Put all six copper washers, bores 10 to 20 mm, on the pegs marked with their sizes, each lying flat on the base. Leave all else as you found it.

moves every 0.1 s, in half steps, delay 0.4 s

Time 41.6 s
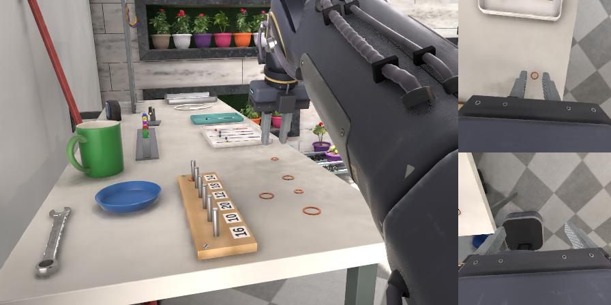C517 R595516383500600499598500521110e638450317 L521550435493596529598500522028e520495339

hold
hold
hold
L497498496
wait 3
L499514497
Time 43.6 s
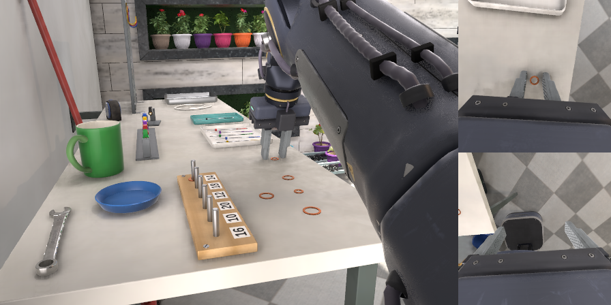C517 R595516383500600499598500521110e638450317 L521556435493595531598500521024e519494339

L500484496
L496466491
L482450470
L466448444e454422454
L450458422
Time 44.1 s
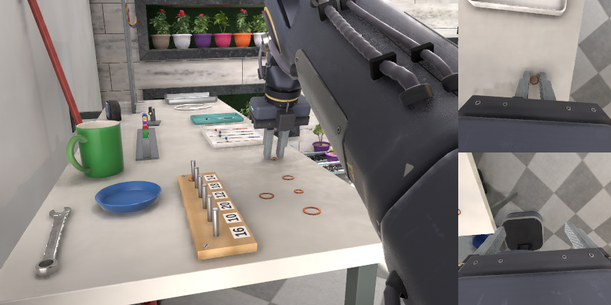C517 R595516383500600499598500521110e638450317 L521555435493595530598500521017e519494339

L443474407
L443484402
L441486401
L442486404
L440486403
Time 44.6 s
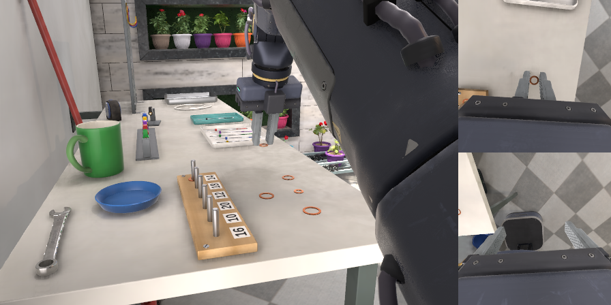C517 R595516382500600499598500521110e638451317 L511545419493595531598500521017e508474324

L440486403
L442486404
L451492420
L463500438
L476512460
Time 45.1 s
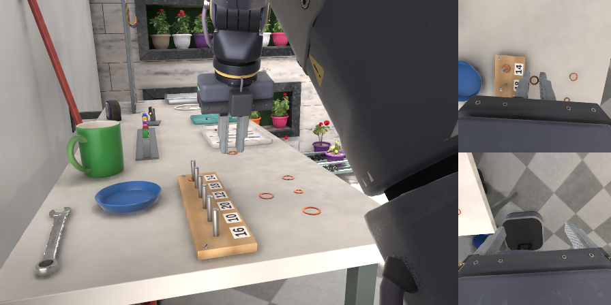C517 R595516383500600499598500521110e638451317 L495541394493595531598500521017e497459302

L487516477
L497512489
hold
hold
hold
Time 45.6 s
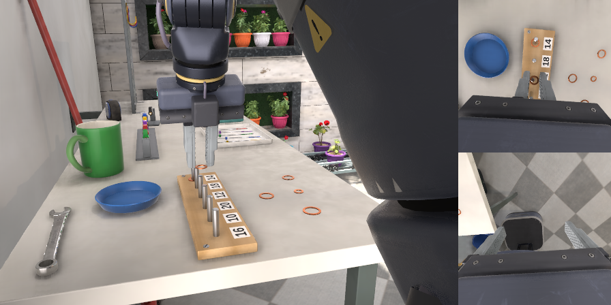C517 R595516383500600499598500521110e638451317 L486543380493595531598500521017e493454290

hold
L500498500
L502498501
hold
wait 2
L501508498
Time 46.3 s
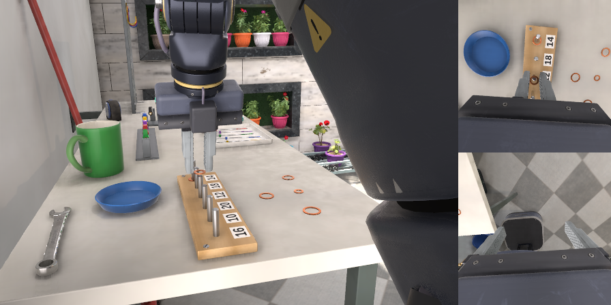C517 R595516383500600499598500521110e638451317 L486543379493595530598500521017e493454290

L501518498
L500530500
L500538500
L501536498
L499524497
L499512497
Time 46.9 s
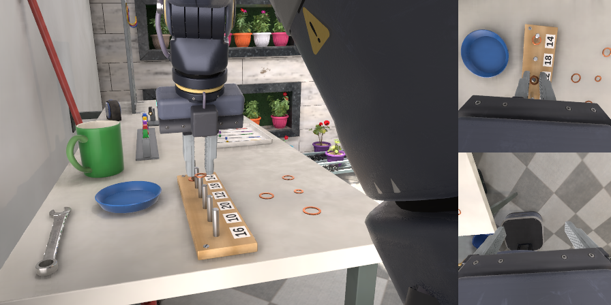C517 R595516383500600499598500521110e638451317 L486546380493595531598500521017e493455292

L502506496500500500510
L501502498500500500509
L501500498
hold
hold
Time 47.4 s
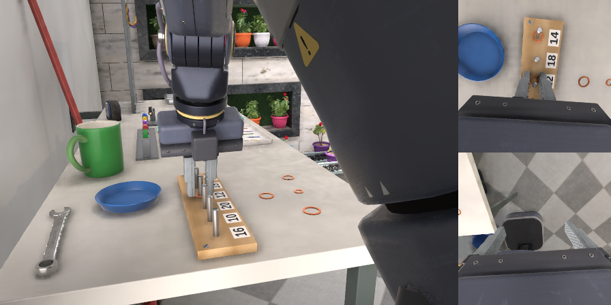C517 R595516383500600499598500521110e638451317 L485553380493595531598500521017e492457295

hold
hold
hold
L501486498
L501468498
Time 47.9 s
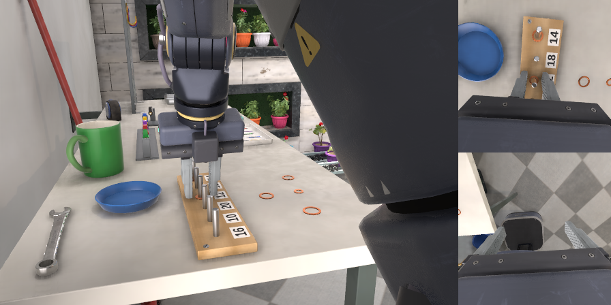C517 R595516383500600499598500521110e638451317 L486553380493595531598500521026e492457295

L503444499496500498500
L507434499492500498500
L531448505488500498500
L560472511486500497500
L582496516484500496500
L592510519484500496500
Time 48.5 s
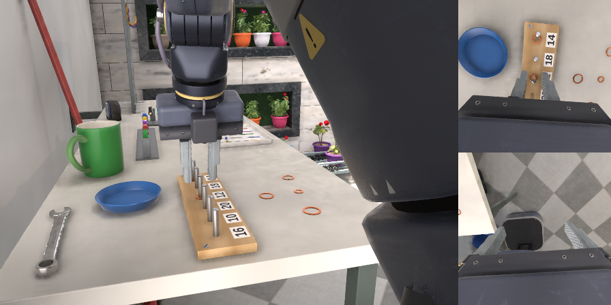C517 R595516382500600499598500521110e638451317 L486543379494596528598500522026e493455292

L600516521484500496500
L600518521484500496500
L594526520484500496500
L584534517484500496500
L552536509488500498500
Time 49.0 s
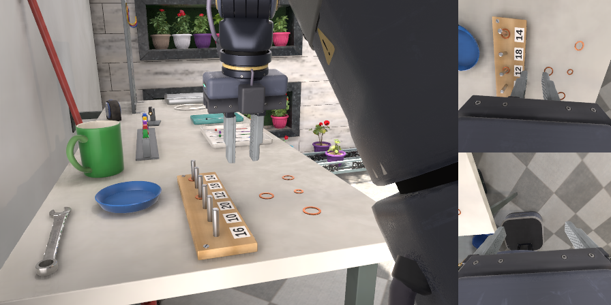C517 R595516383500600499598500521110e638451317 L507542384497599513598500522026e500458303

L522530500492500498500
L505516498496500498500
hold
hold
hold
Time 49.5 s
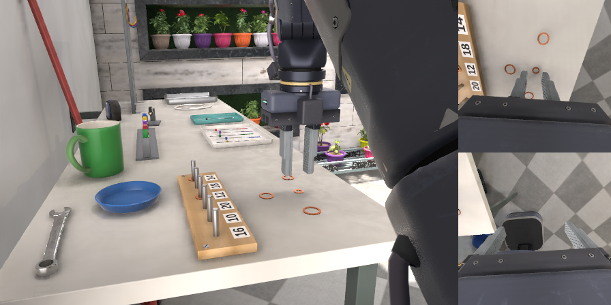C517 R595516383500600499598500521110e638451317 L525550388500600500598500522026e508464316

hold
hold
hold
L499498497
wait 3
L499514497
L499528497
L499530497
L501520498
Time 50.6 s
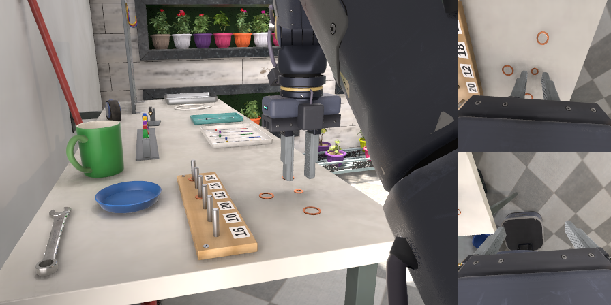C517 R595516383500600499598500521110e638451317 L525551388500600500598500522026e508465316

L501512498
hold
L498502499500500500485
hold
hold
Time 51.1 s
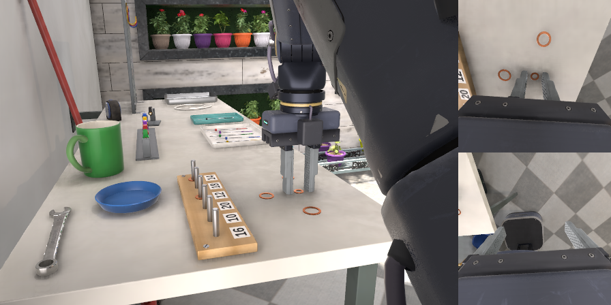C517 R595516382500600499598500521110e638451317 L525557388500600500598500522026e508466318

hold
hold
hold
hold
hold
L499488497
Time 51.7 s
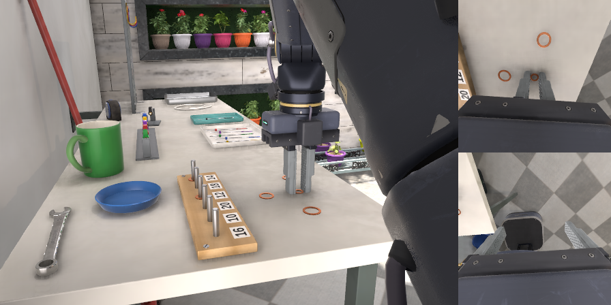C517 R595516383500600499598500521110e638451317 L525557388500600500598500522015e508467318

L497472494
L482452482
L465444468
L445454451
L430470439
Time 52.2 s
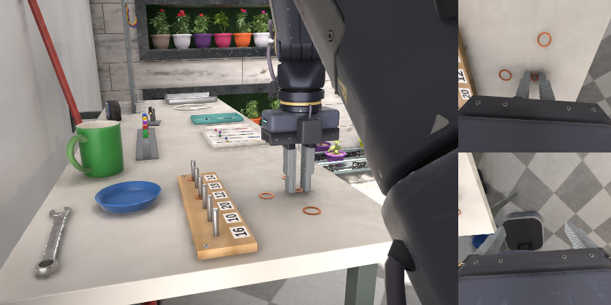C517 R595516383500600499598500521110e638451317 L524554387500600500598500522015e508466317

L424480433
L422480432
L425482436
L429484438
L440492446
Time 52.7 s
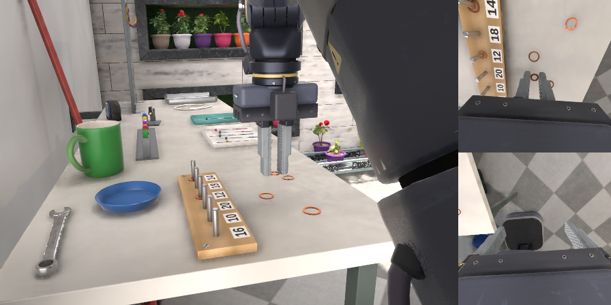C517 R595516383500600499598500521110e638451317 L509544374500600500598500522015e500457302

L454498458
L473508474
L486514488
L494512495
L499504497
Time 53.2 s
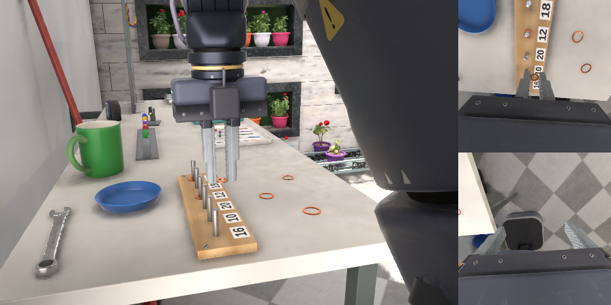C517 R595516382500600499598500521110e638451317 L492542360500600500598500522015e494453287

hold
hold
hold
hold
hold
L503498499
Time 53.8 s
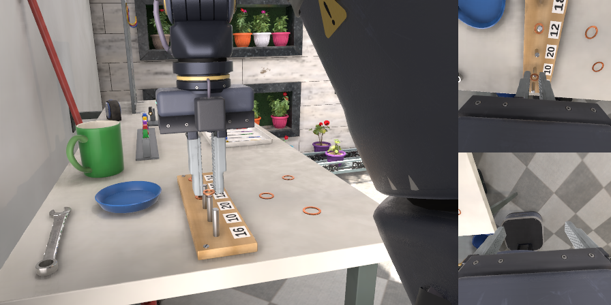C517 R595516383500600499598500521110e638451317 L490544358500600500598500522015e494453287

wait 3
L500502500
L500506500
L501510498
L499514497
L499522497
L501530498
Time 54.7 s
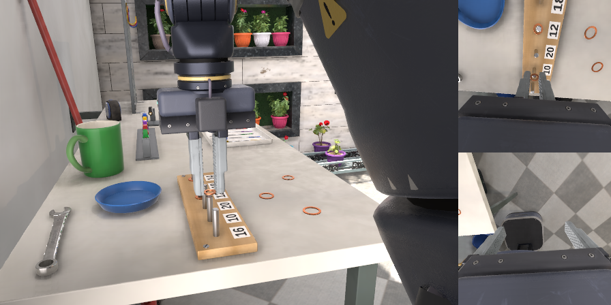C517 R595516383500600499598500521110e638451317 L490545359500600500598500522015e494453288

L501532498
L501524498
L501516498
L501510498500500500521
hold
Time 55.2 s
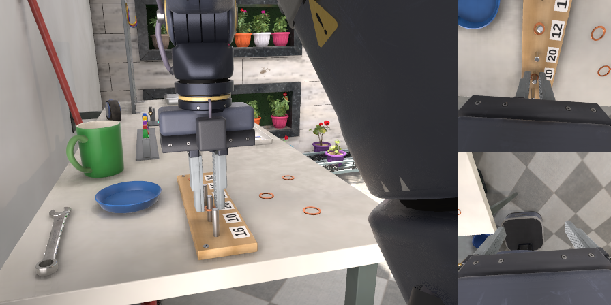C517 R595516383500600499598500521110e638451317 L490551359500600500598500522015e493454290

hold
hold
hold
hold
hold
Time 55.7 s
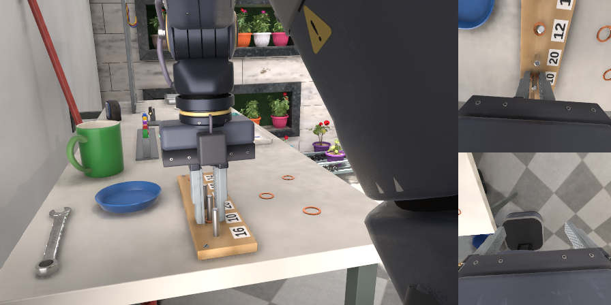C517 R595516382500600499598500521110e638451317 L490554358500600500598500522027e493455291

hold
L501482498
L503462499
L508442502
L518438505
L549458514
L581486522e514502521
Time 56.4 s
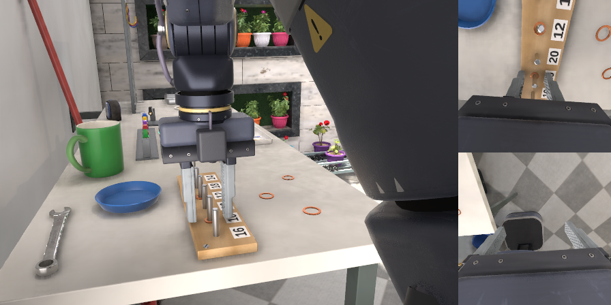C517 R595516383500600499598500521110e638451317 L490550358500600500598500522036e493454290

L601504528
L606514530
L603524531
L596530528
L565532518
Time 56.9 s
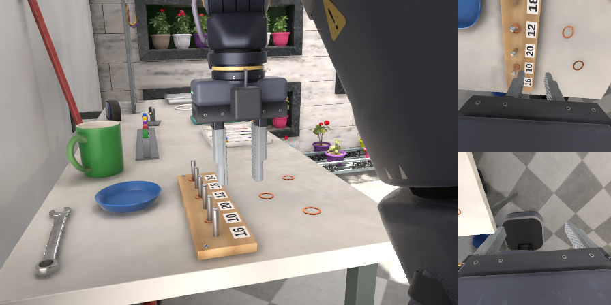C517 R595516383500600499598500521110e638451317 L506542363500600499598500522036e497453292

L532532508
L509520500
L503506499
hold
hold
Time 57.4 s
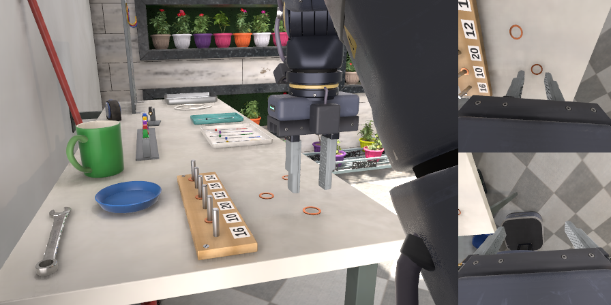C517 R595516383500600499598500521110e638451317 L526550369500600499598500522036e505456303

L499512497
L499526497
L499530497
L499522497
L499510497
hold
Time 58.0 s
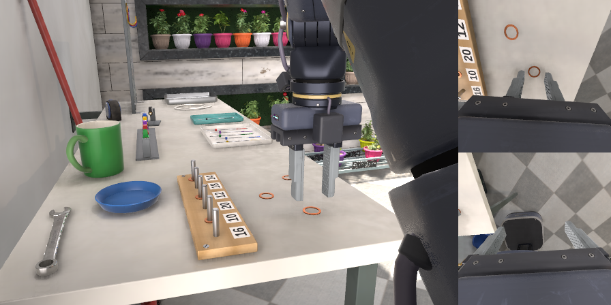C517 R595516382500600499598500521110e638451317 L526553369500600500598500522036e505457304

hold
L499502497500500500485
hold
hold
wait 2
L498502499
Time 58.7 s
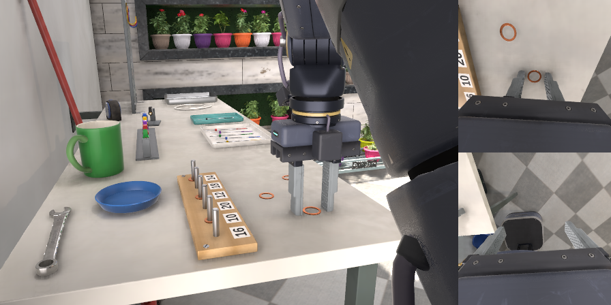C517 R595516383500600499598500521110e638451317 L526557369500600500598500522036e505458306

hold
hold
L498486499
L494468499
L471450499
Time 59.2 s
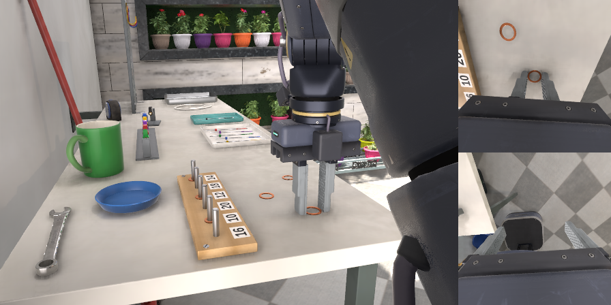C517 R595516383500600499598500521110e638451317 L526557369500600500598500522025e505458306

L445444496
L420454494
L403466495
L395476495
L397480494
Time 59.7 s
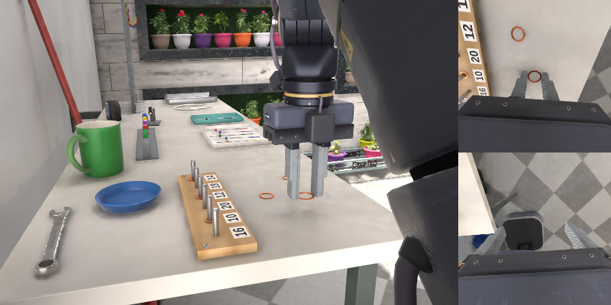C517 R595516383500600499598500521110e638451317 L520548369500600500598500522025e502456301

L415486494
L437494496
L461508498
L479516496
L492512498
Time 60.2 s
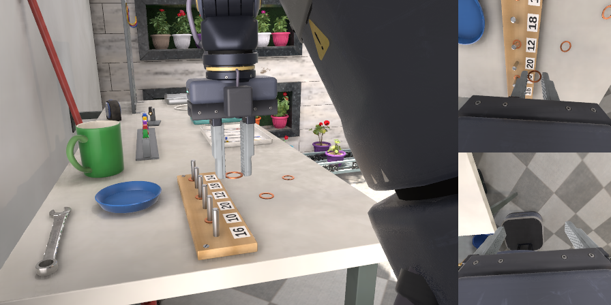C517 R595516383500600499598500521110e638451317 L494542368501600500598500522025e495456295

L498502499502500501500
hold
hold
L501508498
L499518497
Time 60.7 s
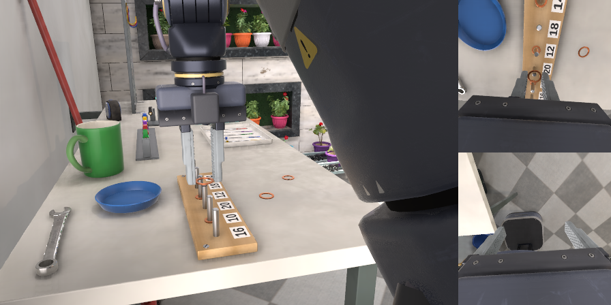C517 R595516383500600499598500521110e638451317 L488544368500600500598500521025e493457295

L499530497
L501538498
L501534498
L501526498
L501514498
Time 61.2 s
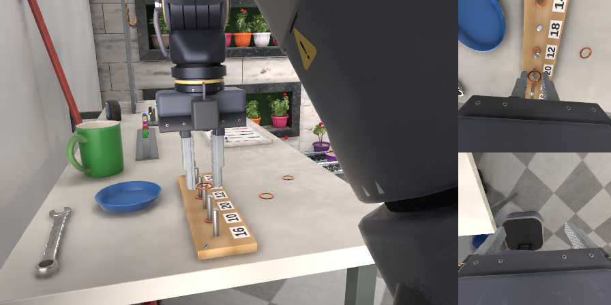C517 R595516383500600499598500521110e638451317 L488548368500600500598500521025e493457296

L501506498500500500510
L501500498500500500509
hold
hold
hold
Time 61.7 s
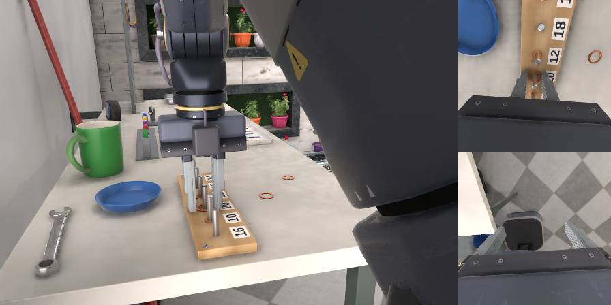C517 R595516382500600499598500521110e638451317 L488554368500600500598500522025e492459298

hold
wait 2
L501486498
L503470499
L503450499
L507440504
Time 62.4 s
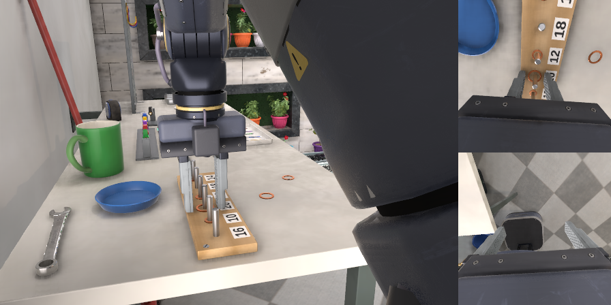C517 R595516383500600499598500521110e638451317 L488554368500600500598500522034e492459298

L524454515
L545478530
L565502543
L575518551
L575528551
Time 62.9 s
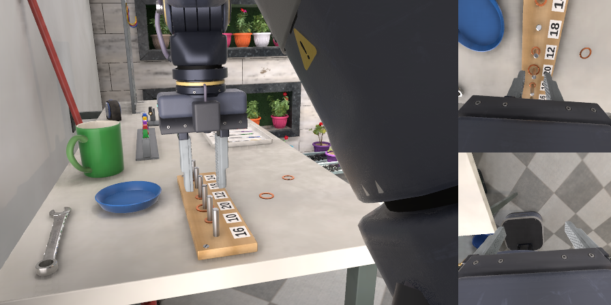C517 R595516382500600499598500521110e638451317 L489543369500600500598500522034e494457296

L567532544
L546530529
L522526514
L505514503
hold
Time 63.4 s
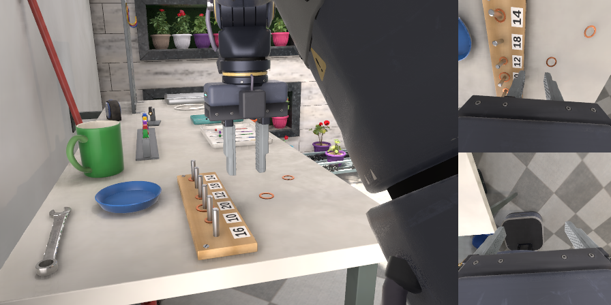C517 R595516383500600499598500521110e638451317 L507547381500600500598500522034e501462309

hold
L501500498
L501502498
L501514498
L499526497
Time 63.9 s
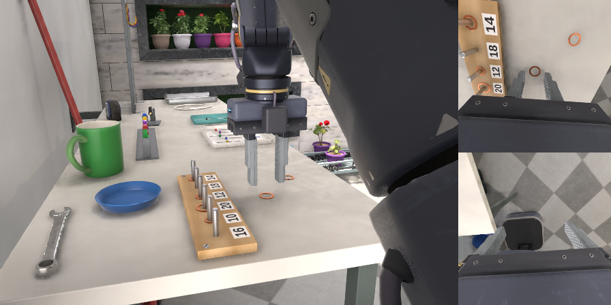C517 R595516382500600499598500521110e638451317 L511551384500600500598500522034e502463312

L498526499
L500520500
L501510498
hold
L499502497
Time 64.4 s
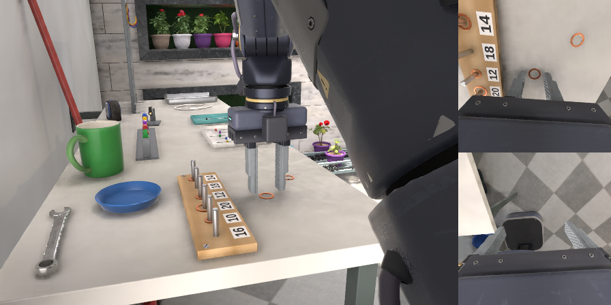C517 R595516383500600499598500521110e638451317 L511556384500600500598500522034e502465313

L499502497500500500485
hold
hold
hold
hold
hold
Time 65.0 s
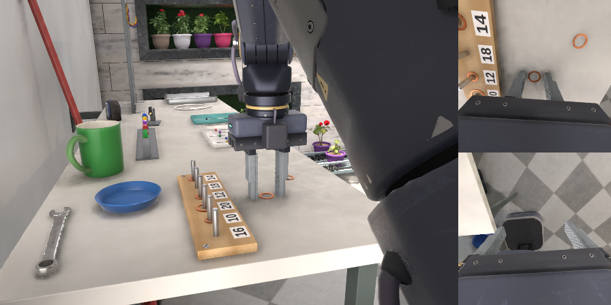C517 R595516383500600499598500521110e638451317 L511557384500600500598500522029e502465313

L498486499
L494466499
L471446503
L443438506
L417446508
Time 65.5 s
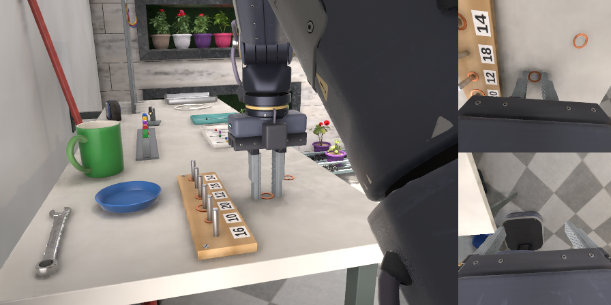C517 R595516383500600499598500521110e638451317 L511556384500600500598500522023e502465313

L407464510
L411478510
L433490508
L458502503
L475512500
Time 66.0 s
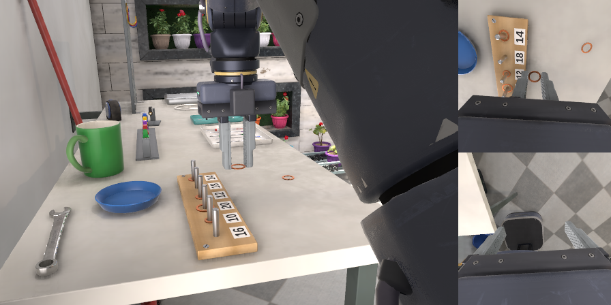C517 R595516383500600499598500521110e638451317 L495543386500600500598500522023e497464310

L491510500
hold
hold
hold
L501508498
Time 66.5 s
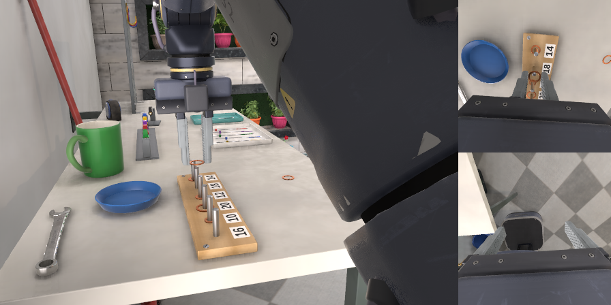C517 R595516383500600499598500521110e638451317 L484544388500600500598500521023e493467312

L501518498e491508504
L501530498
L501536498
L501536498
L501526498
L501512498
